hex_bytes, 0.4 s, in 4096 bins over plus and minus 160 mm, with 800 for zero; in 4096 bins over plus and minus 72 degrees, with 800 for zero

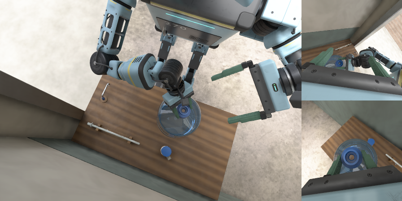R 136 723 133, 33 80 -49, -82 -1 -57, 58. L 190 434 111, -81 57 -16, -40 -33 85, 110. Base. Camera 1053, 0 97 24, 100 0 0

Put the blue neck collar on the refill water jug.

8067FF7F67F780A8013D7800800800800800800000800800800
